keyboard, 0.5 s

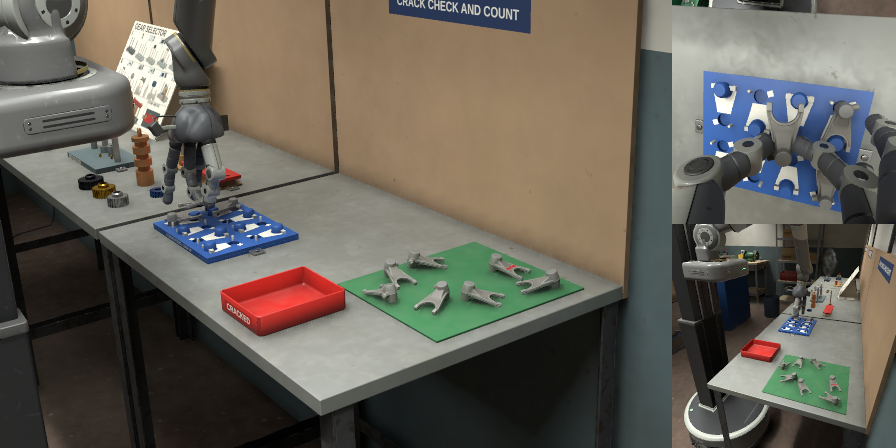R -288 574 1776, 1 98 -20, -60 17 79, 18, tips 0 -22 175, 30 95 176, 0 19 178, -30 95 176. Base. Camera 652, -2 34 94, 100 5 0

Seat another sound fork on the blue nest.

> a7 f32 w3 i10 e4 j4 x15
